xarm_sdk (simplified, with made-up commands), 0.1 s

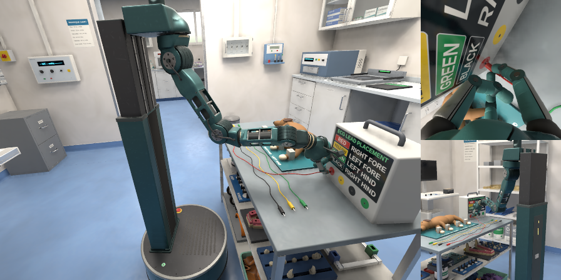R 675 -141 62, 52 11 -85, -85 0 -52, 17, tips 0 29 104, 9 5 155, -10 6 155. Base. Camera 266 -830 518, -8 91 -42, 100 6 -5
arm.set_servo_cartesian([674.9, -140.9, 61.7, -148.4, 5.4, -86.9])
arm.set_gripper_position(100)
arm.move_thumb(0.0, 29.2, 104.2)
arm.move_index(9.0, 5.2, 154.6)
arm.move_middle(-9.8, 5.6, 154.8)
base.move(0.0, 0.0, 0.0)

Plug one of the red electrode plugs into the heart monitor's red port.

arm.set_servo_cartesian([675.9, -140.7, 61.8, -148.3, 5.4, -86.8])
arm.set_gripper_position(106)
arm.move_thumb(0.0, 29.2, 106.2)
arm.move_index(16.0, 9.2, 154.6)
arm.move_middle(-16.8, 9.6, 154.8)
base.move(-0.2, 0.0, 0.0)
